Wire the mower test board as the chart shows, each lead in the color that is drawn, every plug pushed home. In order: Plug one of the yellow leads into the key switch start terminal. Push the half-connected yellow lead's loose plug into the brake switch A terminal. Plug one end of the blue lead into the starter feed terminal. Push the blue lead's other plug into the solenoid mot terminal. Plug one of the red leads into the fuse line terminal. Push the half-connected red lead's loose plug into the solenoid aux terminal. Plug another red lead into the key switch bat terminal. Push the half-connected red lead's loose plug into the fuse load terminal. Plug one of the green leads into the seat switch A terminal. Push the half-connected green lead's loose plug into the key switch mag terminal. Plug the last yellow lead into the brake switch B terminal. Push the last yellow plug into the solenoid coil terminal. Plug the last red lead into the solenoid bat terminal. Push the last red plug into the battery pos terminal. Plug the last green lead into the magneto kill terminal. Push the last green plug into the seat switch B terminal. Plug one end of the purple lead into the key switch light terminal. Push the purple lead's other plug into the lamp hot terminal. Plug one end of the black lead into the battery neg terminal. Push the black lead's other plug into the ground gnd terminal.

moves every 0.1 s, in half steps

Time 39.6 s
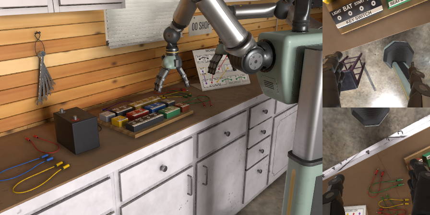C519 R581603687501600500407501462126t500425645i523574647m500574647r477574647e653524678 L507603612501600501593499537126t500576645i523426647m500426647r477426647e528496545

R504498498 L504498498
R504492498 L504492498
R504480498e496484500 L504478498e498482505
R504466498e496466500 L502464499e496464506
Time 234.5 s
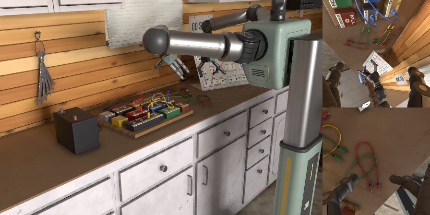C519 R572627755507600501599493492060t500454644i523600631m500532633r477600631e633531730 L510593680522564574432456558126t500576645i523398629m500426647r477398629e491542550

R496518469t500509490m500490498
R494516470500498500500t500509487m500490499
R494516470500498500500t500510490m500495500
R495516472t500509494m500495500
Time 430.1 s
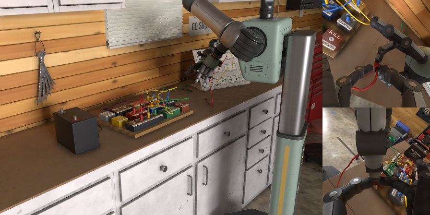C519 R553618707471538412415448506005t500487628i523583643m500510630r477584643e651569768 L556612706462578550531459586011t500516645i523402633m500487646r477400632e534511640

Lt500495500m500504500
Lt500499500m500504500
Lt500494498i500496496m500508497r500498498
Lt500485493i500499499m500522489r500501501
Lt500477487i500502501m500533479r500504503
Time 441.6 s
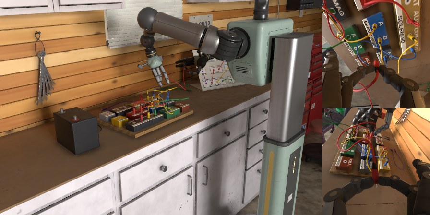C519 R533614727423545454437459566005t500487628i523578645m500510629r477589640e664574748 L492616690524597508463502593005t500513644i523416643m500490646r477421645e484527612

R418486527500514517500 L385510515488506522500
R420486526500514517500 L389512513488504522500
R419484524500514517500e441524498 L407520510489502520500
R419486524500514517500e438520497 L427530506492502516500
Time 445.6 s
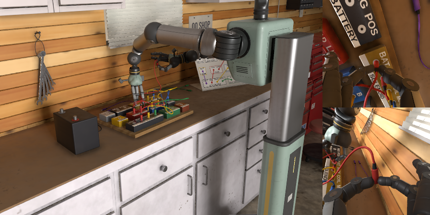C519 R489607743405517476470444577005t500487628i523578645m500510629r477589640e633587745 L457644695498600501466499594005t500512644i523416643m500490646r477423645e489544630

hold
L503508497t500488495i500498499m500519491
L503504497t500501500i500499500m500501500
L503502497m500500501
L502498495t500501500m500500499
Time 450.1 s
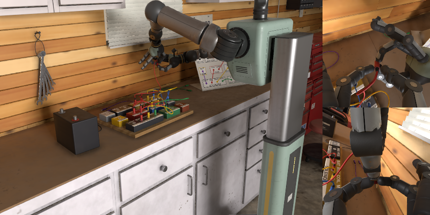C519 R488607743405517476470444577005t500487629i523578645m500510629r477589640e633587745 L490600740501581559595481524009t500517644i523400632m500490644r477402633e491520623

L501498497t500497501i500499499
Lt500497499i500497497m500504499r500496496
Lt500486494i500499499m500521490r500499499
Lt500478489i500503503m500533481r500503502
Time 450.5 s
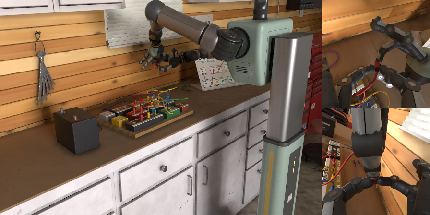C519 R488607743405517476470444577005t500487629i523578645m500510629r477589640e633587745 L490601740501581559595481524007t500515644i523402633m500491645r477403634e491520623

Lt500478489i500505504m500531481r500505504
Li500506504m500531481r500505504
Li500506504r500503502
Li500506504r500502501
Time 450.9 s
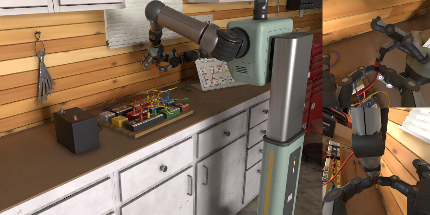C519 R488607743405517476470444577005t500487629i523578645m500510629r477589640e633587745 L490601740501581559595481524005t500514644i523409638m500491645r477410639e491520623

Li500507504r500502501
Rt500505497m500489492 Li500507504r500503502
Rt500502499m500496497 Lr500505503
Rt500499500m500501500 Li500505503
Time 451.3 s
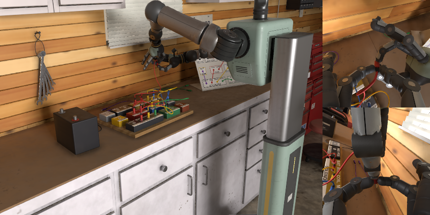C519 R488607743405517476470444577005t500487629i523578645m500510629r477589640e633587745 L490601740501581559595481524005t500514644i523416642m500491645r477412641e491520623

hold
Rt500499500m500501500
Rt500499500m500501500 Lr500502501
Rt500496500i500503499m500504500r500502499
Rt500493500i500510495m500507500r500505496
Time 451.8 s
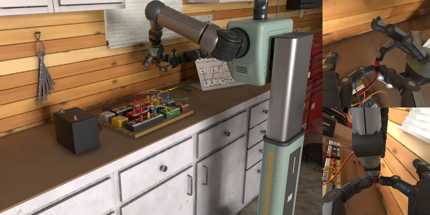C519 R488607743405517476470444577010t500485629i523578644m500512630r477590640e633587745 L490600740501581559595481524005t500514644i523419644m500491645r477416643e491520623

Rt500494500i500513493r500509493 Lr500502501
Rt500497500i500514492m500503501r500508494
Ri500512492m500501501
Ri500510493
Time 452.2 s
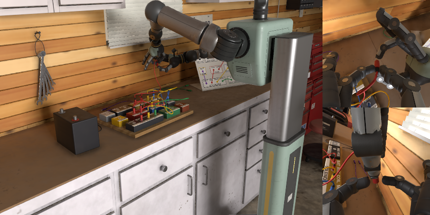C519 R488607743405517476470444577020t500480629i523594636m500518630r477596635e633587745 L490600740501581559595481524005t500514644i523419644m500491645r477418643e491520623

Ri500508493r500504496 Lr500502501
R504498498i500506495r500504496
R506496498 L500498496
R511496500 L495500487494494502500
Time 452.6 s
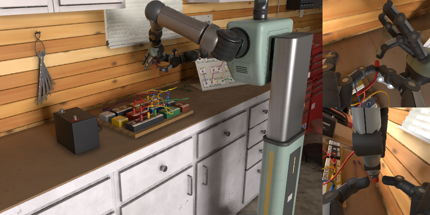C519 R489607743405517476470444577020t500480629i523602629m500518631r477597634e634587745 L490601740501581559595481524005t500514644i523419644m500491645r477419644e491520623

R513496501 L486504477488484503500
R518494501 L475510460478472505500
R520494501 L462514444469460508500
R523492504 L450518430461450511500
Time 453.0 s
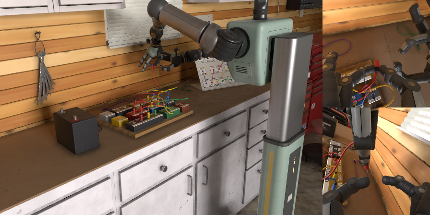C519 R492606744405517476470444577020t500480629i523602629m500518631r477597634e637587745 L484603732488589545589490545005t500514644i523419644m500491645r477419644e495517626

R525490503 L441522418459442510500
R528488506 L433524411464438506500e523522547
R528486506e523484508 L428530404468438502500
R528482510r500504496e523482508 L427532400479442496500
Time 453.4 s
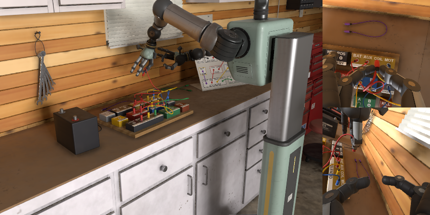C519 R498604746405517476470444577020t500480629i523602629m500518631r477597634e643585747 L469609713472595510561510579005t500514644i523419644m500491645r477419644e500519633

R529478514 L423530395485444489500
R530478516 L423530395492446480500
R526480515 L425530401498448475500
R518486512 L434536412500456474500
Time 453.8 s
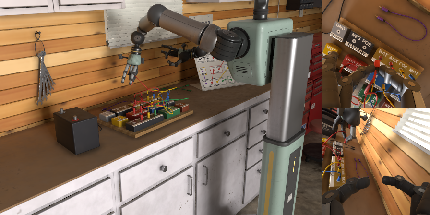C519 R504600750405517476470444577020t500480629i523602629m500518631r477596634e649582748 L452616691484599494526510596005t500514644i523419644m500491645r477419644e492526628

R510490509 L447544429502466478500
R506494504 L466552453502476484500
L482558471503486490500
L494558485500494496500
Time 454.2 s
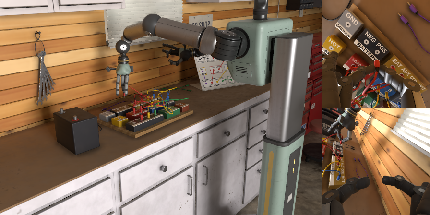C519 R506599751405517476470444577020t500480629i523602629m500518631r477596634e650581748 L444628680499600494508506600005t500514644i523419644m500491645r477419644e487536625

L501550493
L504536498
L503522497
L503510497
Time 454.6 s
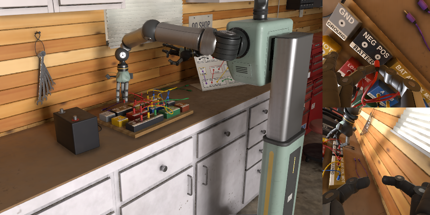C519 R506599751405517476470444577020t500480629i523602629m500518631r477596634e650581748 L443636680500600494507506600005t500514644i523419644m500491645r477419644e487541626

hold
hold
hold
L503500497502500499500
L502504495506500498500
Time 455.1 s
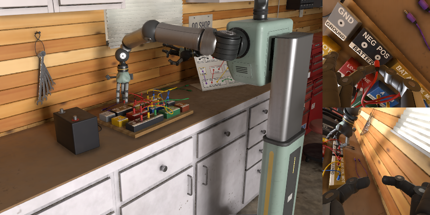C519 R506599751405517476470444577020t500480629i523602629m500518631r477596634e650581748 L443637680500600494507506600005t500514644i523419644m500491645r477419644e487541626

L502508495508500499500
L502508495508500499500
L500508496506500498500
L501510497504500498500
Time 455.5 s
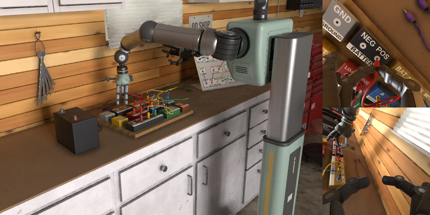C519 R506599751405517476470444577020t500480629i523602629m500518631r477596634e650581748 L443639680501600499507501600005t500514644i523419644m500491645r477419644e484542621

L504510498
L503510497
L503508497
L503510497
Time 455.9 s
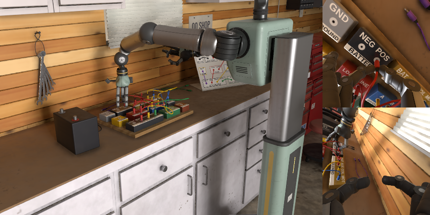C519 R506599751405517476470444577020t500480629i523602629m500518631r477596634e650581748 L443641680501600500507500600005t500514644i523419644m500491645r477419644e484543621

L503512497
L501514497
L501514497
L503516497
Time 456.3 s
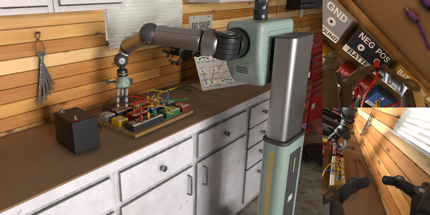C519 R506599751405517476470444577020t500480629i523602629m500518631r477596634e650581748 L443643680501600500507500600005t500514643i523419644m500491644r477419644e484545621

L503516497
L503516497
hold
hold
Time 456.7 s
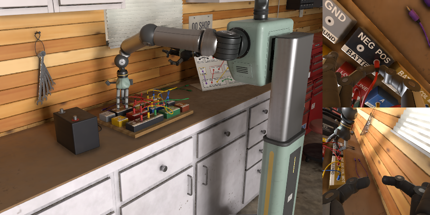C519 R506599751405517476470444577020t500480629i523602629m500518631r477596634e650581748 L443644680501600500507500600005t500514643i523419644m500491644r477419644e484545622

hold
L503506497t500489495m500517492
L503502497t500499500m500501500
L503500497t500501500m500500501
L501498497m500500499
L498496496t500501500m500500499
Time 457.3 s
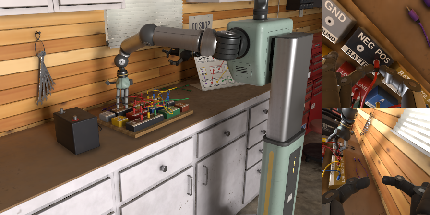C519 R506599751405517476470444577020t500480629i523602629m500518631r477596634e650581748 L443644680501600500507500600010t500515644i523419644m500488645r477419644e484545622

L496492495t500501500m500500499
L490484497503500501500t500504500m500497500
L484476498503500503500t500504500m500497500
L477464496507500508500i500492495m500495501r500492495
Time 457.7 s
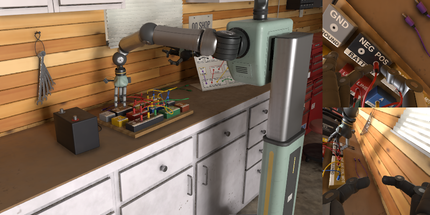C519 R506599751405517476470444577020t500480629i523602629m500518631r477596634e650581748 L440640680500600502507498600015t500519644i523419644m500486645r477419644e484544621

L473452498514500514500t500502501i500488493m500495501r500487492
L472436496520500518500t500502501i500487492r500486492
L474426495521500520500i500488492m500497501r500487491
L481424495518500517500m500498501r500490492
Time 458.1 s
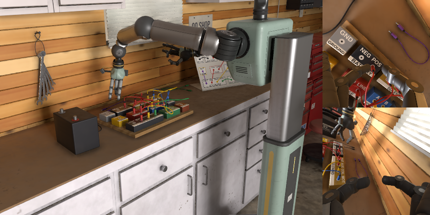C519 R506599751405517476470444577020t500480629i523602629m500518631r477596634e650581748 L433626680487598516508485599021t500520645i523404635m500482646r477404634e480536607

L487428499516500513500i500495495r500493494
L494448500511500511500t500501500i500496497
L497464499507500506500m500499500r500497498
L499482498503500503500i500493494
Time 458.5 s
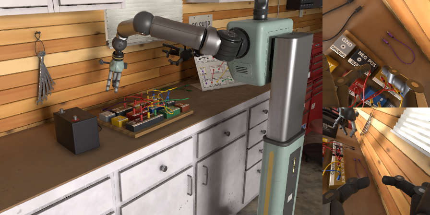C519 R506599751405517476470444577020t500480629i523602629m500518631r477596634e650581748 L432616680481596522509479597023t500521645i523402634m500481647r477398630e479531598

Li500496496
Li500496496
Li500498498
B500499501
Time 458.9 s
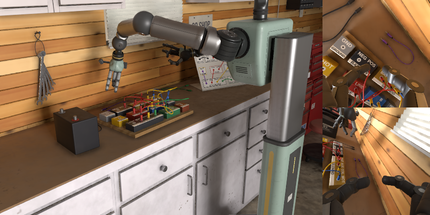C519 R505599751405517476470444577020t500480629i523602629m500518631r477596634e650581748 L431616680480595523510479597024t500521645i523397629m500480647r477397629e479530598

B499492510
L504498498 B498480527
B496467544
B496458555
